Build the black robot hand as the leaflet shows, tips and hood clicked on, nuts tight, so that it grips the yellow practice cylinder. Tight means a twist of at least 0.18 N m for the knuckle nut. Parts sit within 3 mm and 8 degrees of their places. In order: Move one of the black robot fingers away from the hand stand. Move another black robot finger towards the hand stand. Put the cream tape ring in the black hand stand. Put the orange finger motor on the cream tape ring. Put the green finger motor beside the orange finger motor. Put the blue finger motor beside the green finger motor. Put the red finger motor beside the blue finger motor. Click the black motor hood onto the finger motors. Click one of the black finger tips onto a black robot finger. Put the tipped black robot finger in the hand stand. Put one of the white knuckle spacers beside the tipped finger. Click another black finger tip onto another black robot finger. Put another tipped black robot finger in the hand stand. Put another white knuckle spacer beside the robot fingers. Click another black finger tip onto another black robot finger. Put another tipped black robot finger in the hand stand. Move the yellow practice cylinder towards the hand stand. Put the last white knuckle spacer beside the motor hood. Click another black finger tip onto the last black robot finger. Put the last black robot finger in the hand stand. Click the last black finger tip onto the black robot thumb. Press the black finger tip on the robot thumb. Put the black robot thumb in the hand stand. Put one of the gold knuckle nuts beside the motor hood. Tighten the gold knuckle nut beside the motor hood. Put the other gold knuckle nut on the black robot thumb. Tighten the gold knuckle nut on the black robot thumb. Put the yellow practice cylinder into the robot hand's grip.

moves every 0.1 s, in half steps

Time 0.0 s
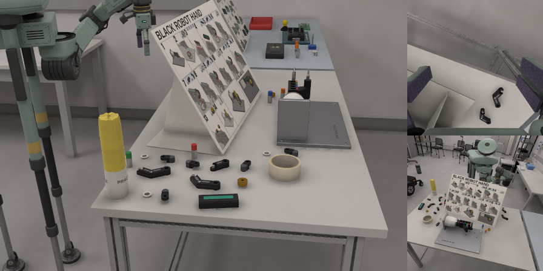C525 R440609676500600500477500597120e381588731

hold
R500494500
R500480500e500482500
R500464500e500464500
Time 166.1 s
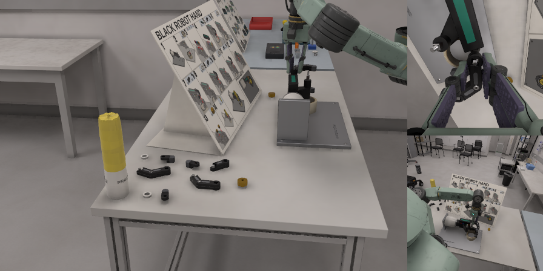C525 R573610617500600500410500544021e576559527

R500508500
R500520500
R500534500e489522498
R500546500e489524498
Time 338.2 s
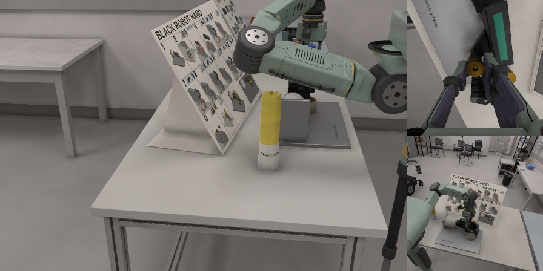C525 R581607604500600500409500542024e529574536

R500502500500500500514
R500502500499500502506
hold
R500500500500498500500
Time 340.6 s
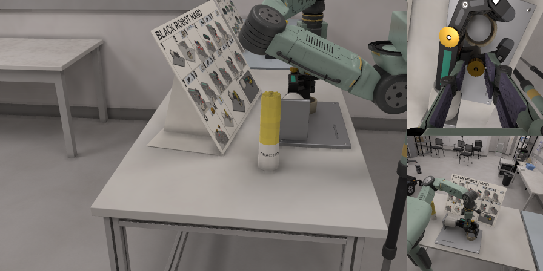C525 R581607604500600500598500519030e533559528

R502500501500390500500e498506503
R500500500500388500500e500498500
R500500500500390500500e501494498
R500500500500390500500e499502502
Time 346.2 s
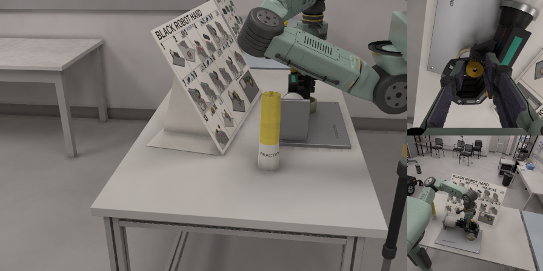C525 R581607604500600500402500482030e532561529

R500498500502396501500e505486491
R500500500501396498500e502496497
R500500500501394498500e496508502
R500500500501396498500e500502500
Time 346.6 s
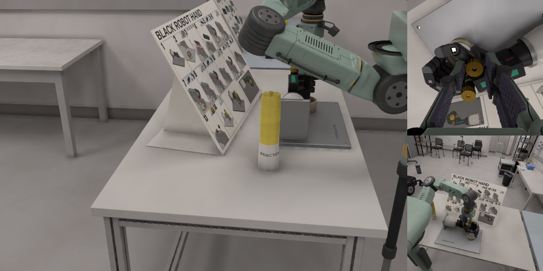C525 R581607604500600500452500412030e533560529

R500500500500396500500e501496498
R500500500500396500500e500500500
R502500501500394500500e499502502
R500500500500394500500e500502500
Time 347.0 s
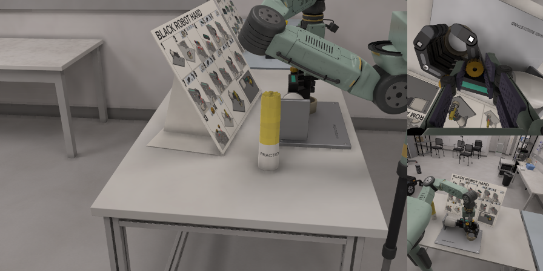C525 R581607604500600500528500404030e533560529

R500500500500396500500e499502502
R500500500502396501500e498500499
R500500500502396501500e498502499
R500500500501396498500e499502497
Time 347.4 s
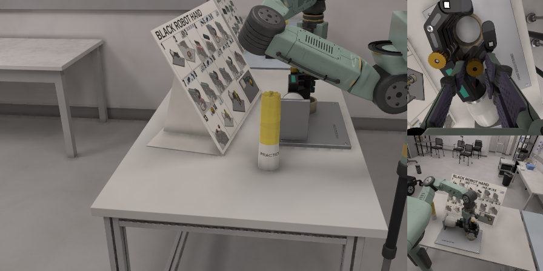C525 R581607604499600500588501452030e533560529

R500500500501396498500e503494495
R500500500500394500500e501496498
R500500500500394500500e498506503
R500500500500394500500e500500500
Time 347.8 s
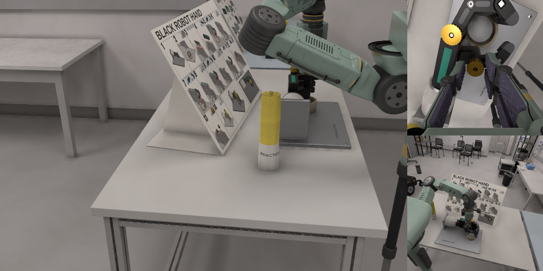C525 R581607604500600500598500519030e533560528

R500500500500396500500e500500500
R500500500500396500500e498504503
R500500500500396500500e500498500
R500500500500396500500e500500500
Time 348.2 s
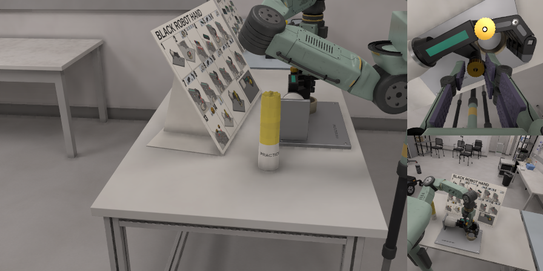C525 R581607604499600500547500588030e533560529

R500500500500396500500e502496497
R500500500500398500500e502494497
R500500500500400500470e502494497
R500500500500436500500
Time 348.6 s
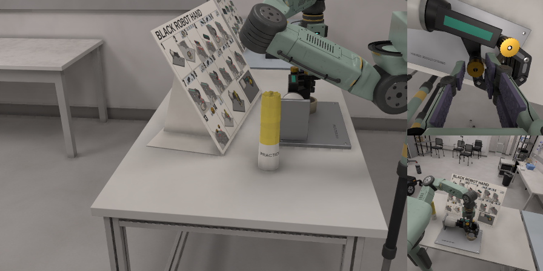C525 R581607604500600500483500599030e534559528

hold
hold
hold
hold
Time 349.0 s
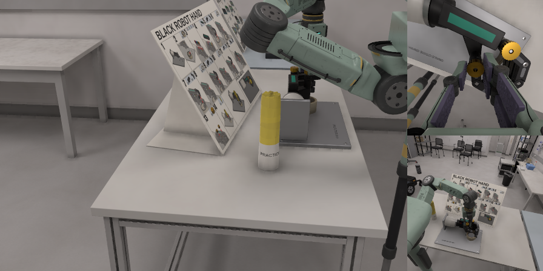C525 R581607604500600500473500596024e534558528

R500500500502506501500
R500500500500544500500e486530513
R500500500500584500500
R500500500500600500500
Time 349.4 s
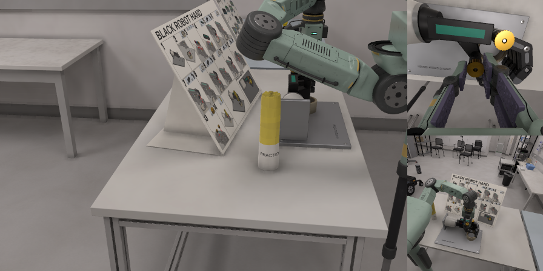C525 R581607604499600500515500599024e532563530

R500500500500604500500e488536516
R500500500500604500500e496516507
R500500500498604499500e500500500
R500500500498604499500e501496498
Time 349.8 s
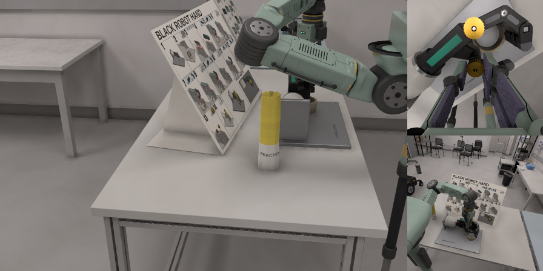C525 R581607604500600500580500560024e530568532

R501500498500604500500e499504502
R501500498500606500500e500500500
R501500498500606500500e501502503
R501500498499604502500e500500500
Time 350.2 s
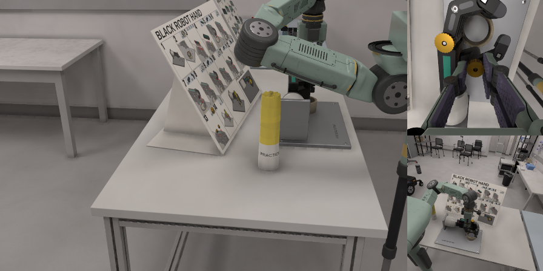C525 R581607604500600501599500484024e530568532

R501500498499602502500e502496501
R499500497499604502500e499504502
R499500497499604502500e500500500
R499500497497606501500e499500502
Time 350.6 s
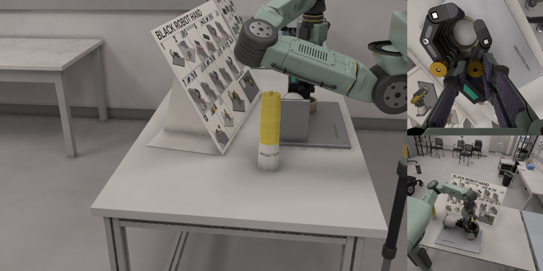C525 R581607604500600501560501420024e530569533

R499500497497604501500e500498500
R499500497499606502500e501498498
R498500499499604502500e501496498
R498500499497604501500e501494498
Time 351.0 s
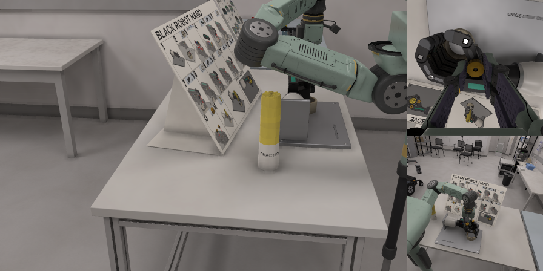C525 R581607604500600501486501401024e530569533

R498500499497606501500e501494498
R498500499499606502500e498502499
R498500499499604502500e499498497
R498500499499604502500e498502499
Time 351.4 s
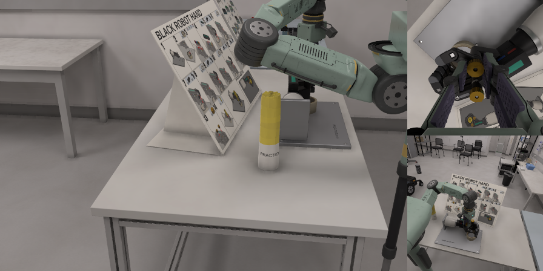C525 R581607604500600501419500441024e530568533

R498500499499604502500e500500500
R498500499499606502500e501496498
R498500499499604502500e499504502
R498500499499606502500
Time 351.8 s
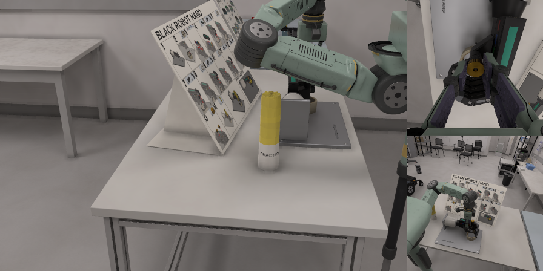C525 R581607604500600501400500505024e530569533

R497500501499598502500
R497500501500560500500
R497500501500522500500
hold
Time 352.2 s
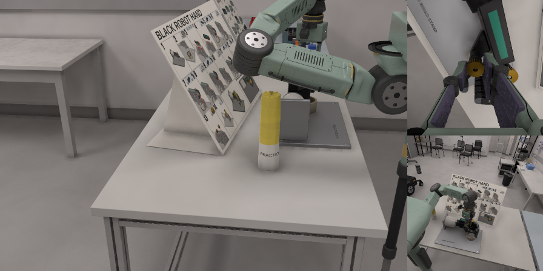C525 R581607604500600500414500551024e528576536

hold
R497500501500498500514
R497500501500498500506
hold
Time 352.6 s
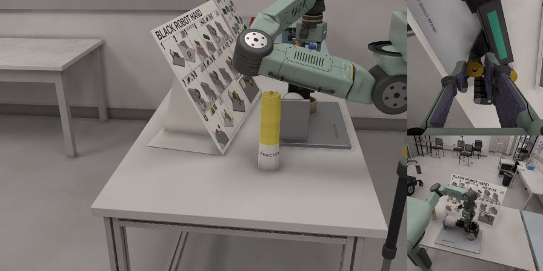C525 R581607604500600500414500550030e528576536

hold
R503500499500492500500e501488494
R503500499500456500500
R500500500500418500500
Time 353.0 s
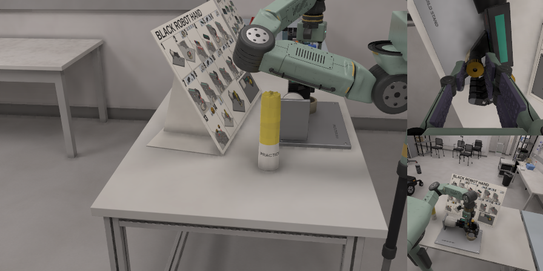C525 R581607604500600500405500530030e529573535

R500500500500400500500
R500500500500396500500
R500500500500394500500e520442470
R500498500502394501500e515460478
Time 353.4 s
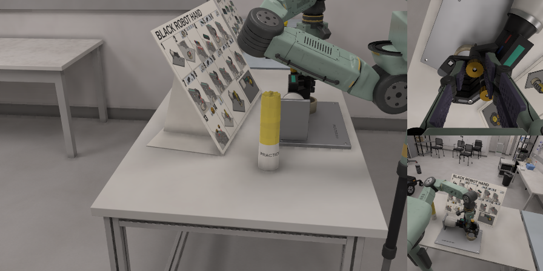C525 R581608604500600500407499463030e532561530

R500498500503394499500e506486490
R500500500501394498500e499502497
R500500500501394498500e499504502
R500500500500396500500e499502502
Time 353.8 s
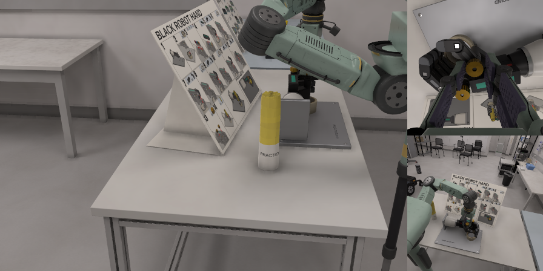C525 R581607604500600500470500405030e533560528

R500500500500396500500e499502502
R500500500500396500500e499502502
R500500500500396500500e502494497
R500500500500394500500e501498498
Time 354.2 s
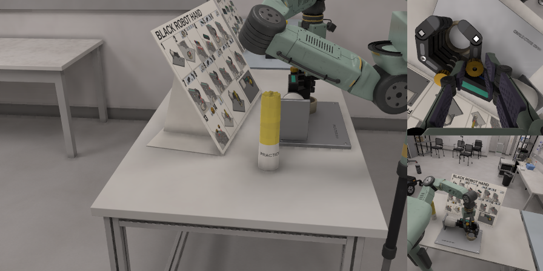C525 R581607604500600500546500411030e533559528

R500500500500396500500e496506502
R499500502502396501500e500500500
R500500500502394501500e500500500
R500500500501396498500e497506501
